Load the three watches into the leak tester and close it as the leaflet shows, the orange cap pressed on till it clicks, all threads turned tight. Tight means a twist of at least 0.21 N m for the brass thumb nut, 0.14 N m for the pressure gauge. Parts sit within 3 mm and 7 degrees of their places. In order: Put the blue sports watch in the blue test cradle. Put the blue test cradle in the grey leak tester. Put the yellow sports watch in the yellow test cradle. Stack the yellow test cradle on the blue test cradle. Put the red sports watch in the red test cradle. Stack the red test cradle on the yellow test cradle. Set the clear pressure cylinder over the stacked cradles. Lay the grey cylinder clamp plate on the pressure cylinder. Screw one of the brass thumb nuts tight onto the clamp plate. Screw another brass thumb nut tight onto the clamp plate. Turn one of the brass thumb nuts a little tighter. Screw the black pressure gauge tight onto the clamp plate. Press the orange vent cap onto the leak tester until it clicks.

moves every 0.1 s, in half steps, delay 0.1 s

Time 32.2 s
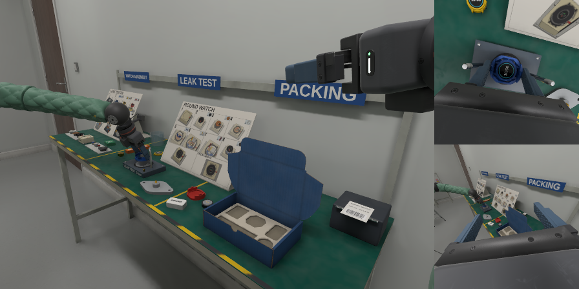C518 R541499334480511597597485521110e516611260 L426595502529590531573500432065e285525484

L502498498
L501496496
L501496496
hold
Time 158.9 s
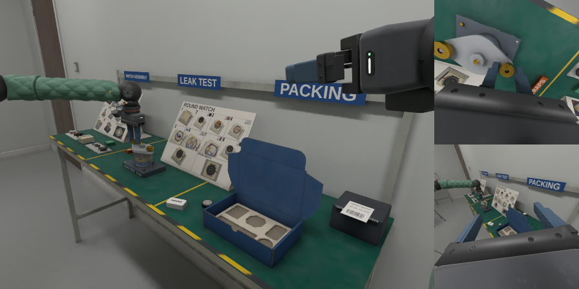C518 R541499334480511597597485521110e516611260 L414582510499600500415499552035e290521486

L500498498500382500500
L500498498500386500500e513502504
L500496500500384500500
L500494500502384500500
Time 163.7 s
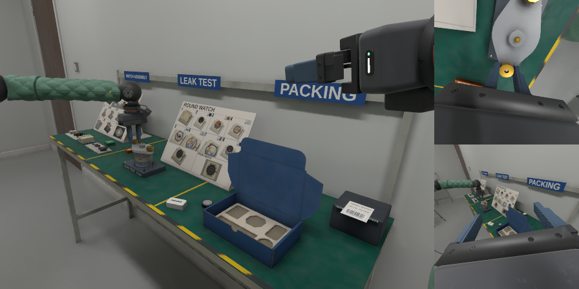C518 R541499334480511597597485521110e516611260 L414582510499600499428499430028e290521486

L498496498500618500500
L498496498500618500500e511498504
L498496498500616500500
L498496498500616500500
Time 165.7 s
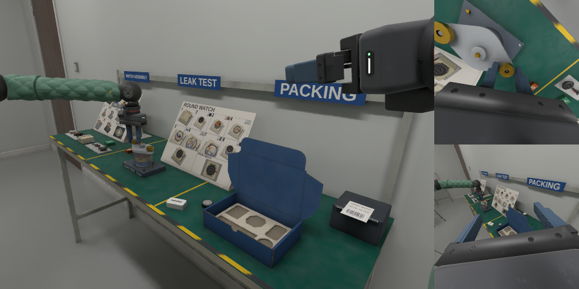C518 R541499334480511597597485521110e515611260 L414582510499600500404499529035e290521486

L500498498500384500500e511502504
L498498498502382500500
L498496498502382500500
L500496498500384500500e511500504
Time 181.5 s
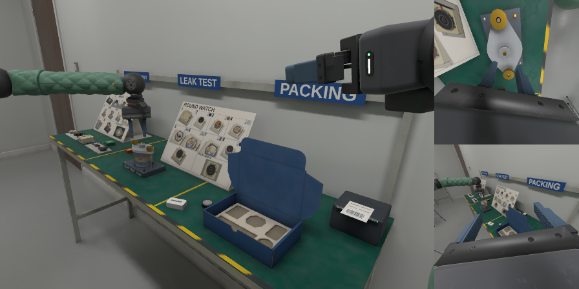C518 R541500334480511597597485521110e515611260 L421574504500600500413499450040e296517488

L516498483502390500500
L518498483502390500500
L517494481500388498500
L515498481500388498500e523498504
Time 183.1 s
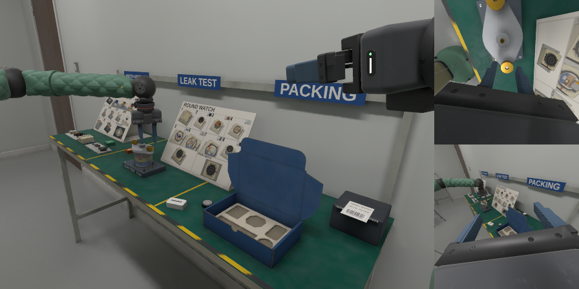C518 R541499334480511597597485521110e516611260 L435576491500600500586500550040e308517490

L503522493500462500500e521514503
L501526496500484500500e512514502
L500520498
hold
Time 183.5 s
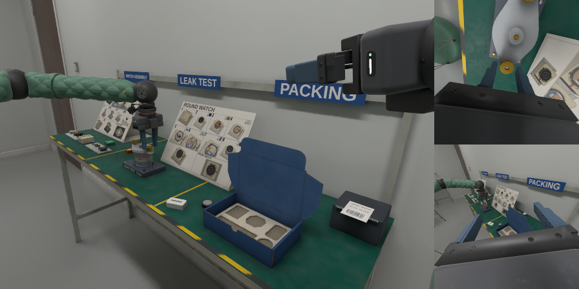C518 R541499334480511597597485521110e516611260 L437581490500600500566500575040e310518490

L498500500
hold
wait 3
L496498501
hold
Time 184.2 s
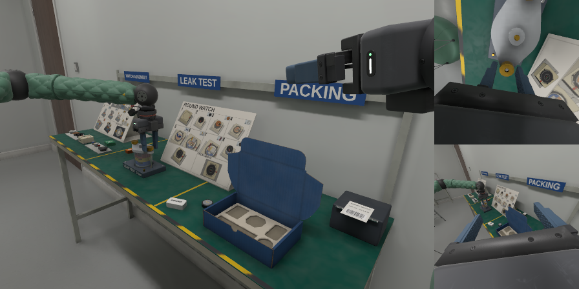C518 R541499334480511597597485521110e516611260 L437582490500600500566500575040e310519490

hold
hold
L498498498500522500476
L498498498500550500500
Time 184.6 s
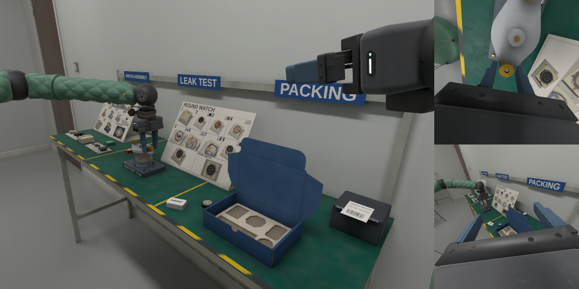C518 R541499334480511597597485521110e516611260 L436583490500600500567500574040e310519490

L498498500500580500500
L498496500500600500500
L498496500500610500500e511502502
L498496500500614500500
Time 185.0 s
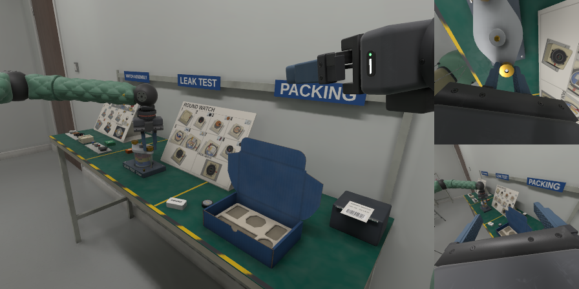C518 R541499334480511597597485521110e516611260 L436583490500600500597500525028e310520490

Re498500502 L498496500500616500500e510498500
L498496500500616500500
L498496500500614500500
L498496500500616500500e512502500
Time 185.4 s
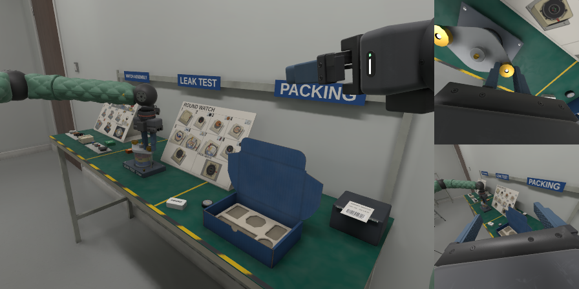C518 R541499334480511597597485521110e515611260 L436583490500600500585500447028e310519490

L498496500500614500500
L500496502500616500500
L500496502500614500500e514502502
L498496500500618500500
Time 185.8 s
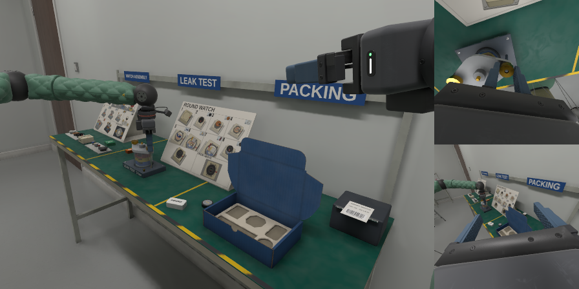C518 R541499334480511597597485521110e516611260 L437583490500600500522500402030e310520490

L496496501500614500500
Re501502504 L496496501500618500500e511500502
L498496500500618500500
L498496502500622500500
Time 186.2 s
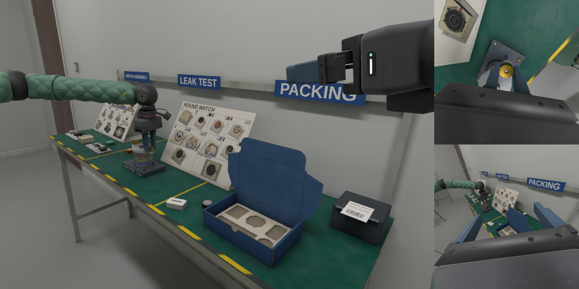C518 R541499334480511597597485521110e515611260 L437583490500600500445500416027e310519490

L498496502502622500500e514504502
L498496502502622500500
Re500500502 L500498500500626500500e512498502
L500498500500596500500
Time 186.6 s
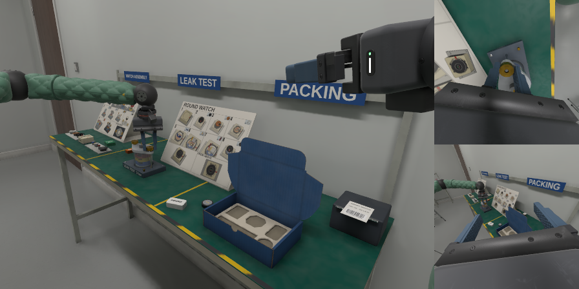C518 R541499334480511597597485521110e515611260 L436582490500600500401500485030e310519490

L500498500500550500500
L500498498500518500500
hold
hold
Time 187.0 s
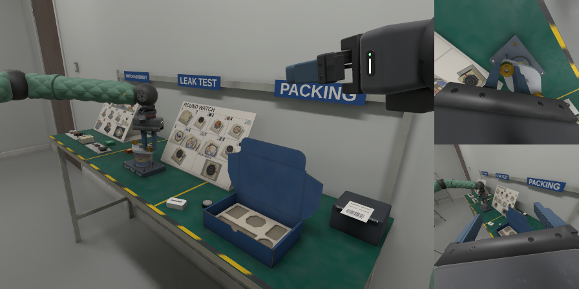C518 R541499334480511597597485521110e515611260 L436583490500600500401500517028e310519490

hold
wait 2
L500498498500526498500
L500498498500552500500
L500496498500578500500
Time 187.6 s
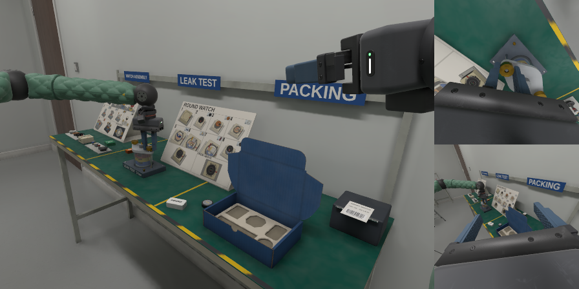C518 R541499334480511597597485521110e515611260 L436583490500600500404500527029e310519490

L500496498500596500500e514502502
L500498498500604498500
L500498498500598500500
L500498498500564500500
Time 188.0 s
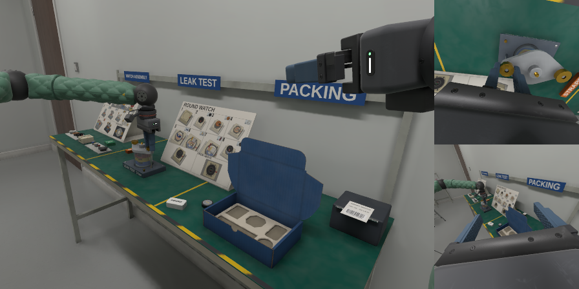C518 R541499334480511597597485521110e515611260 L436583490500600500440500580028e310519490

hold
hold
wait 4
L498498498500502500527
hold
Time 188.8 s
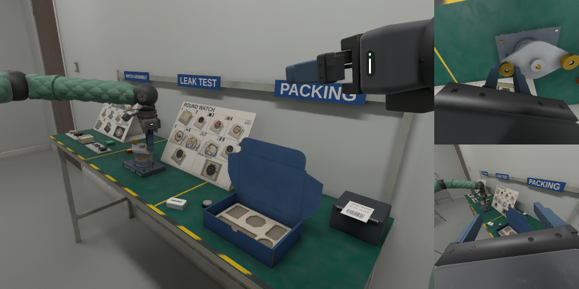C518 R541499334480511597597485521110e515611260 L437583490500600500456500590029e310520490

hold
hold
L498488502
L499472506e510488500
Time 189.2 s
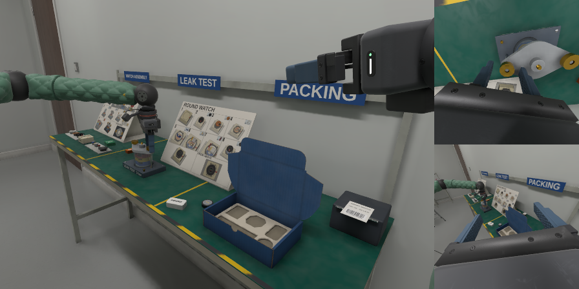C518 R541499334480511597597485521110e515611259 L437583490500600500457500590056e310520490

L508454509500482500500e519480503
Re501502506 L521440507500446500500e533478503
L542438497500416500500e551474504
Re503506504 L558454485500402500500
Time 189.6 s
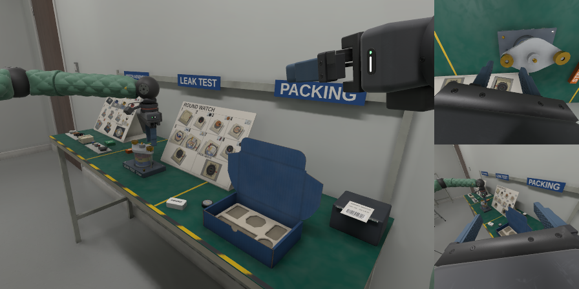C518 R541499334480511598597485521110e515611260 L439574491500600500443500582056e312515491

L575460474496398501500
L574474466488402504500
L567492463479408505500
L563492462468416501500
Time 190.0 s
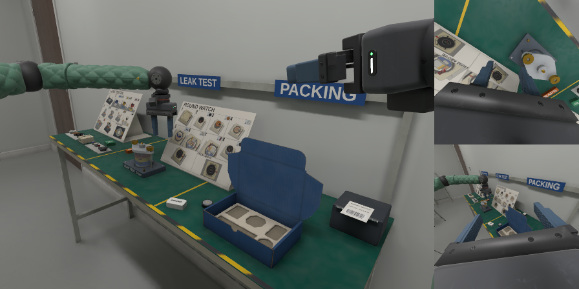C518 R541500334480511597597485521110e515611260 L452567487499600496404500527056e326511491

L561492464465420496500
L567494463472414492500
L573494464481410493500
L577492465484408490500e536508498
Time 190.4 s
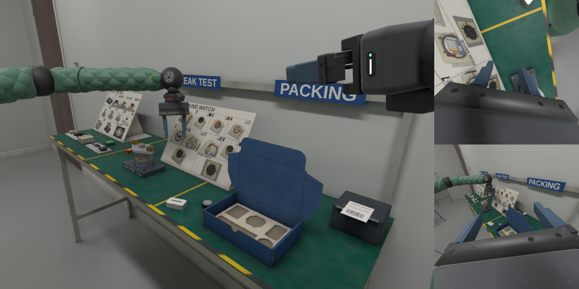C518 R541499334480511597597485521110e516611260 L466566480508597477406500467056e335515491

Re499502504 L578492467488408488500e530502497
L574492472490410485500e530498497
L571496474492414485500
L569490477494414485500
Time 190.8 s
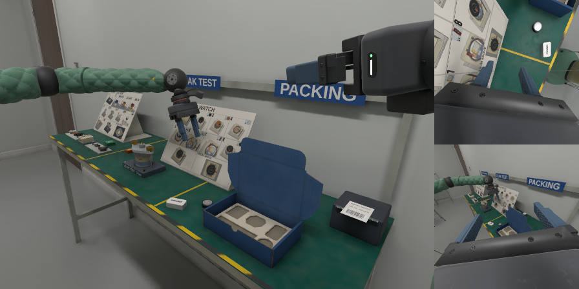C518 R541500334480511597597485521110e515612260 L483566473530593480444500417056e339515491

L569490475497414484500
L565492477499416484500
L564494480501418484500
L560492482504418485500
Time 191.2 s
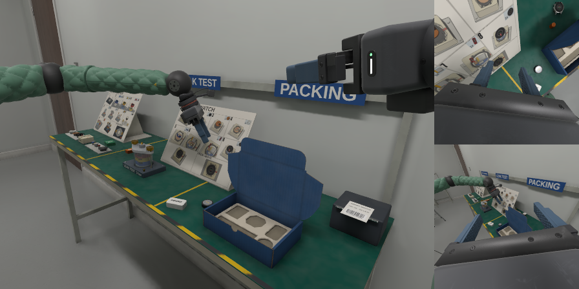C518 R541499334480511597597485521110e516611260 L497564468546589501501500400056e347512490

L558492483504422487500e592484479
L554492481506422487500e607482471
L552492484508422489500
L550492482510422488500
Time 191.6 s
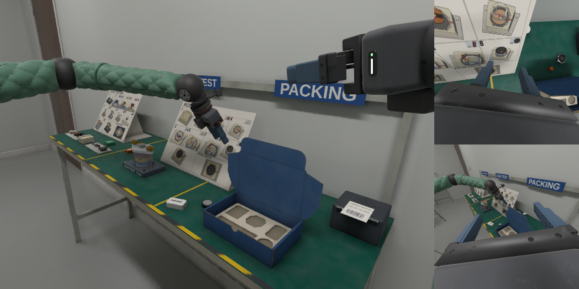C518 R541499334480511597597485521110e515611260 L510564464545584529554500416056e364507486

L558492481509434491500
L573498474507454495500
L591502473504474497500
L608510479502488500500e619516432
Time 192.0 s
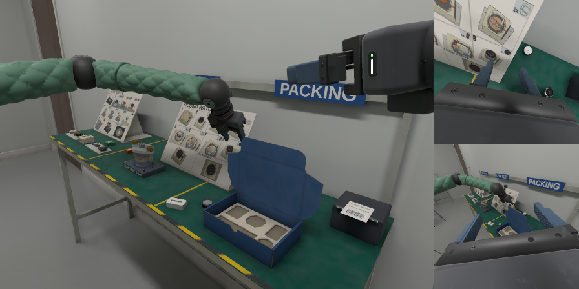C518 R541499334480511597597485521110e516611260 L523563460532579552586500448056e387506476

L612524492
L605542511
L586562533
L565578550
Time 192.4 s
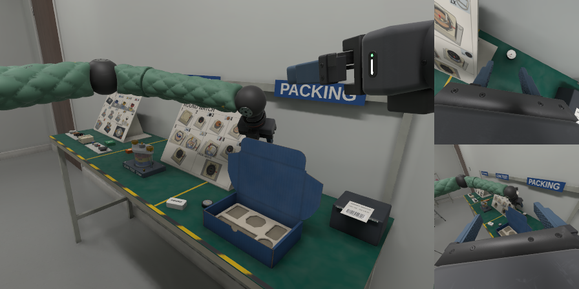C518 R541500334480511597597485521110e516611260 L546568458528579554588500453056e408510464

L548588557
L532586558
L518572550
L509550533
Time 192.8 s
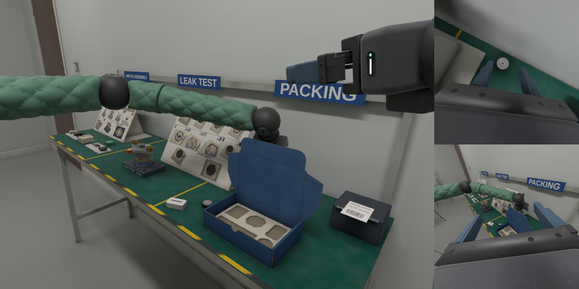C518 R541499334480511597597485521110e516611260 L557585469528579554588500453056e417521457

L503526520
L499508508
L497500505
hold
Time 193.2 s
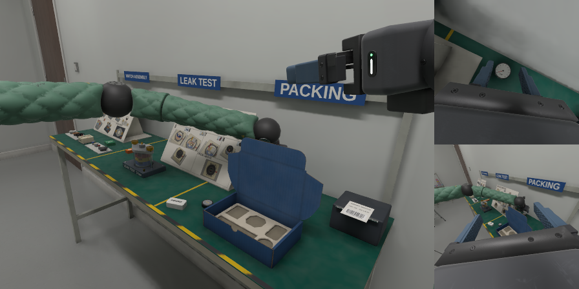C518 R541499334480511597597485521110e516611260 L559593473529579554588500453056e418526456

hold
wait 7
L496496499
hold
hold
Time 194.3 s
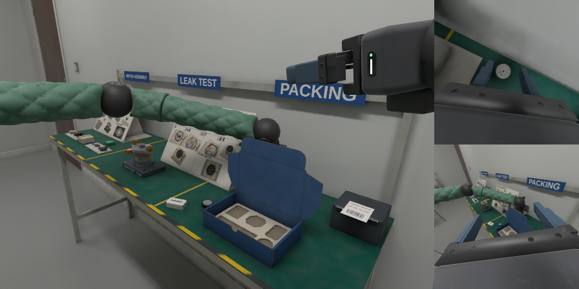C518 R541499334480511597597485521110e516611260 L559593474529579554588500453056e418526456

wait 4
L496510503
L497524505
L497538505
L496540503
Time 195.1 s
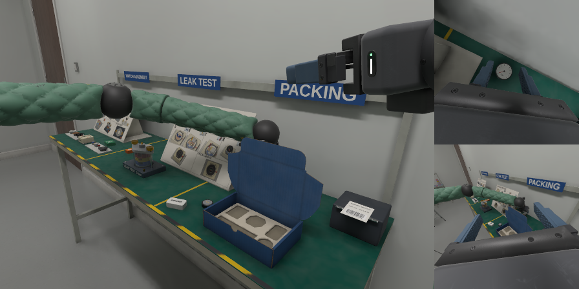C518 R541499334480511597597485521110e516611260 L559596474529579554588500453056e418528456

L494534501
L496522501
L496508501
hold
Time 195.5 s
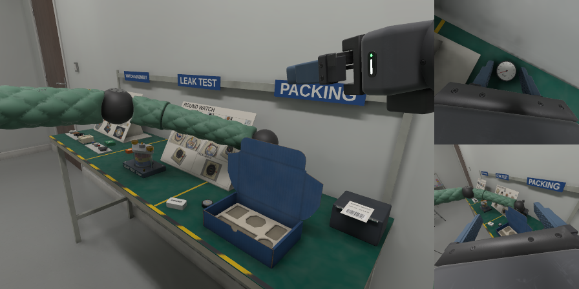C518 R541499334480511597597485521110e516611260 L559603475529579554588500453056e418532455

L498496500500498498500
hold
hold
hold
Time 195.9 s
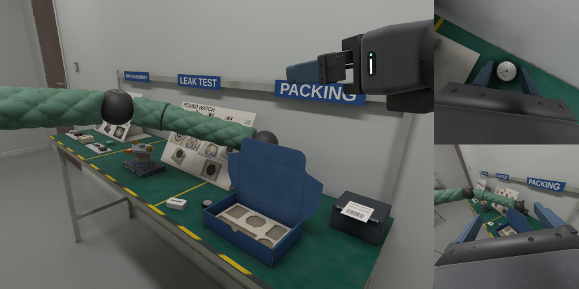C518 R541499334480511597597485521110e516611260 L559604475529579554589499454056e419532455

L496496499500500500475
hold
hold
hold
hold
